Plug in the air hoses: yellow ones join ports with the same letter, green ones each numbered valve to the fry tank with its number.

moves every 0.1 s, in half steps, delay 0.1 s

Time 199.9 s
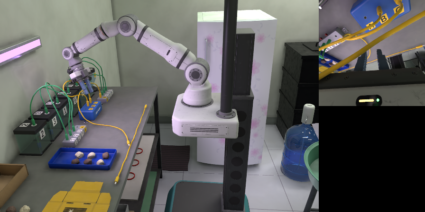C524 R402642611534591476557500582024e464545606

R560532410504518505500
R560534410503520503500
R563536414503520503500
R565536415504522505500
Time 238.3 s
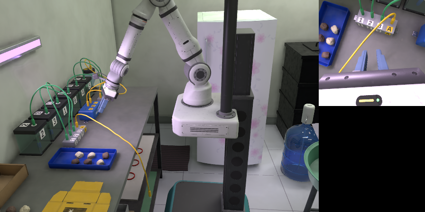C524 R425645564454588488476500597021e503515580

R537510448500516494500
R529510454501514496500
R531512454501514496500
R543518440499520496500
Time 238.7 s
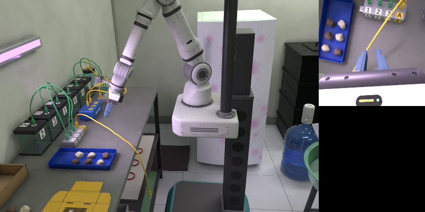C524 R432646553458590495487500599021e505515574

R555526422501524496500
R565536413501528498500
R569540414502528499513
R574546423501526502500
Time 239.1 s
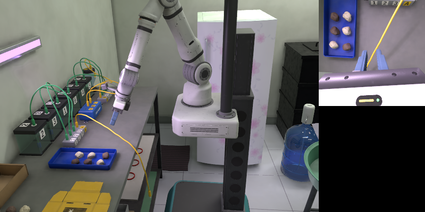C524 R442651540459591501501499600021e505516566

R577548428501526504500
R582554439502526506500
R585556447502524508500
R585562455502522508500
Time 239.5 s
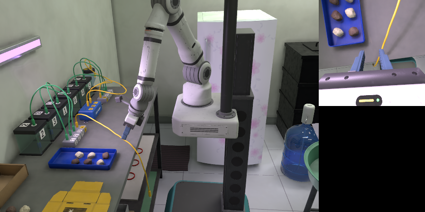C524 R459661525456589512522498598034e508524544

R585568461503522510500
R581574469504522513500
R578580474504520515500
R568588476505518517500
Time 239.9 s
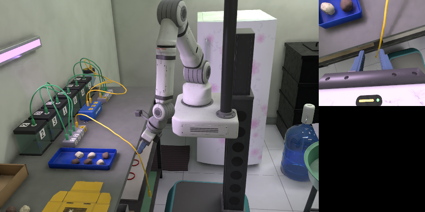C524 R476675518451585521536498593034e514537523

R561594481505518517500
R554598485507516517500
R547600489507514517500
R538598493506512515500
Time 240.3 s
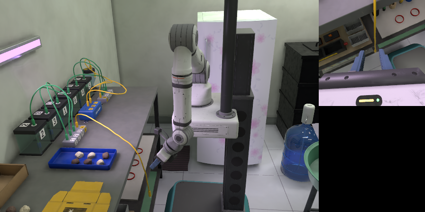C524 R488694514444577531547499588034e523559503

R529592500505510511500
R520576503504506507500
R511560503503504503500
R504534501501502502500
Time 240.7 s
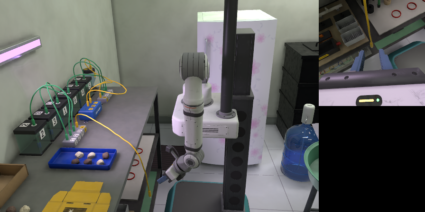C524 R493711514440571537552500585034e528578494

hold
hold
R500500500
R500500500
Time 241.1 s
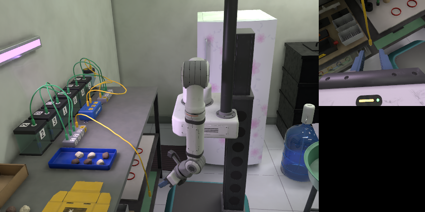C524 R493714514440571537553500585034e528579494

R498510501499500498492
R492532502497500497500
R483554505496500493500
R473566508493500490500
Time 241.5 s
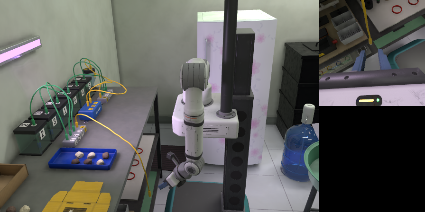C524 R492720515442573536553500585026e526584493

R469564509492500488500
R468556511493500490500
R470542511496498493500
R475532513
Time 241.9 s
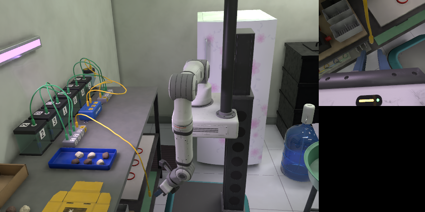C524 R486731517447578533553500585026e515592494

R482522511498500499500
hold
hold
hold
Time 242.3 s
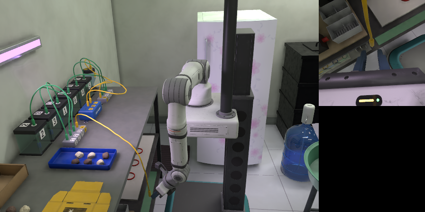C524 R483734518447579532553500585026e512595494

R500500500
R498500501
R486504510
R473508520
R467510524
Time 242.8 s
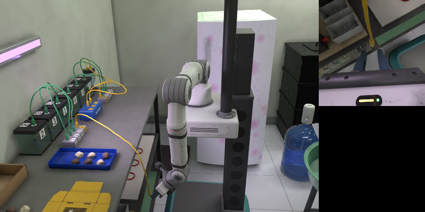C524 R482735519447579532553500585026e509596495

R474506518
R486502510
R495500504
hold
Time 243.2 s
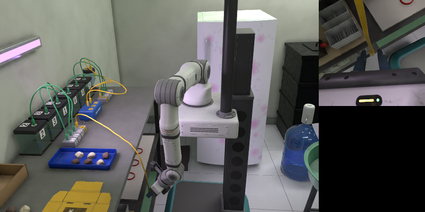C524 R477736522448579532553500585026e505597497

R499500498500500500474
R500500500
hold
hold
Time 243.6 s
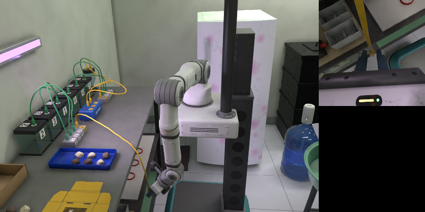C524 R477736522448579532553500585013e505597497

hold
hold
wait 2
R506474500
R511446501502502499500
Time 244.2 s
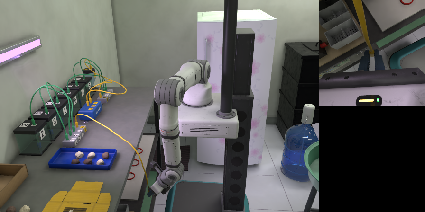C524 R478735522448579532553500585011e505596497

R514414504502508499500
R513400511502512501500
R513388515502514501500
R512384520502516501500
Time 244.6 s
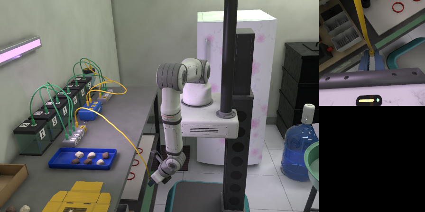C524 R480716524449578536558500581011e508577500

R510382520502518501500
R508382521502516501500
R506382521503516503500
R502384522503516503500
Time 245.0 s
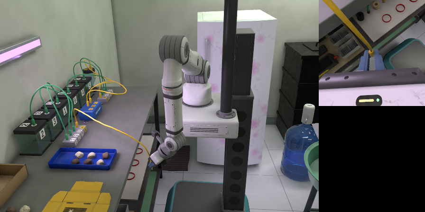C524 R482692528453577543567500574011e512553510

R497386526503514503500
R490386530502514501500
R476392538502514501500
R461400544502514501500
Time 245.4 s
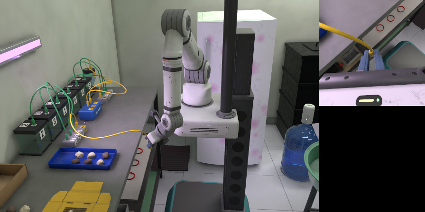C524 R480669534457576548574500567011e514534526

R441420554502510501500
R423436559502508501500
R413456566
R407468568502504501500
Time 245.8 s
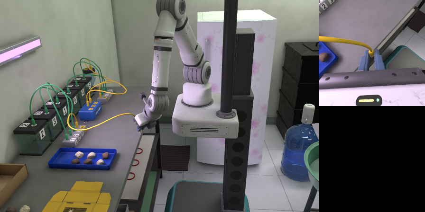C524 R466656545460576551578499563011e509524543

R406478570
R404484571501500504500
R406488572501500504500
R409492576
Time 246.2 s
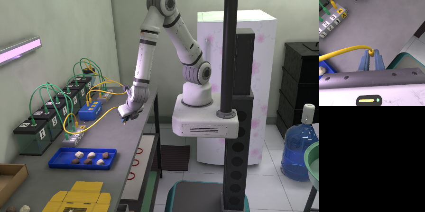C524 R447652559460575552579499562011e500523554

R410494578503500503500
R410496580
R410496580
R411498581
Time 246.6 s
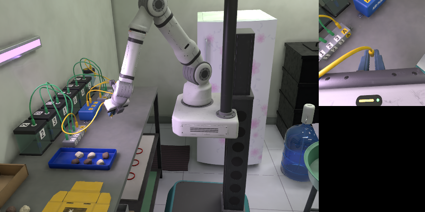C524 R429651575459574553579499561011e491524563

R413500583501500502500
R415500582503500503500
R416498584
R416498584
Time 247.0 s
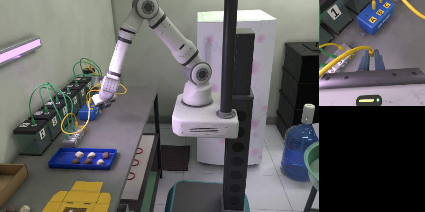C524 R412651592459573555579499561011e482528573

R416498586501498502500
R420498585503498503500
R429500578
R439506569503498503500
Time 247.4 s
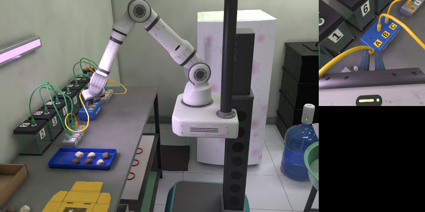C524 R396650609458572555579499561011e475532582

R453512555
R466516541
R480518524501500502500
R489520512
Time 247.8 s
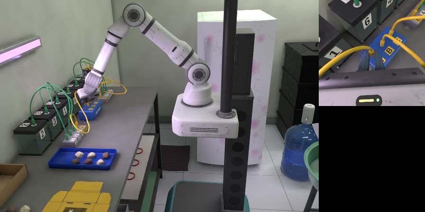C524 R389653617457571555578500562011e471536587

R497516503
hold
hold
hold
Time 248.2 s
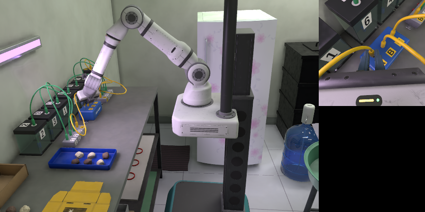C524 R388655618456571555578500562011e468538588

hold
hold
R501502502
R501506504501500498500
R501512504
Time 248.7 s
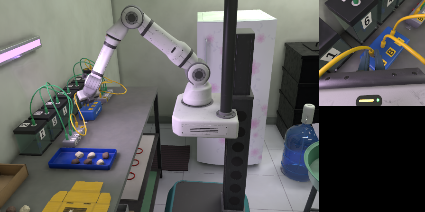C524 R388656618456571556578499562011e468539588

R501512502
R502514501
R502514501
R500520500498500499500
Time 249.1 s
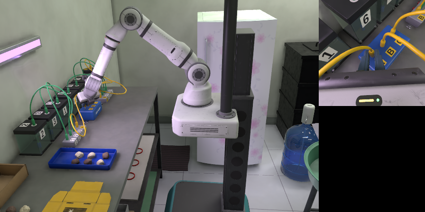C524 R388659619457571556578499562011e466540588

R498524501497500497500
R501532502495500495500
R499536502
R501538502
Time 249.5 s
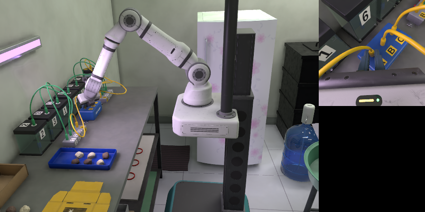C524 R388660619457571555578499562011e465542588

R499540502
R499540502494500493500
R501528502
R501520502497500497500
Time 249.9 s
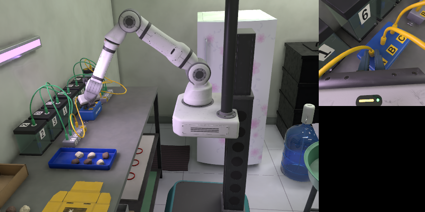C524 R388662619457571556578499562011e464543588

R500508500499500498500
R500500500
R500496500502500499500
R500494500
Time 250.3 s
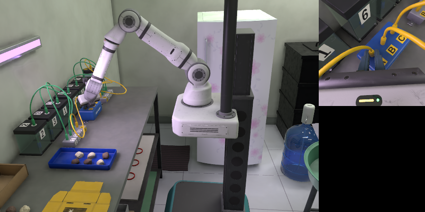C524 R388662619457571556578499562011e465542588

hold
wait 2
R500494500501500502510
hold
hold
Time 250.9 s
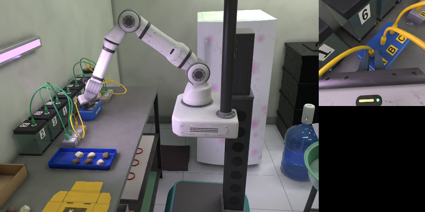C524 R388661619457571556578499562015e465542588

hold
R502502499
hold
R507492494
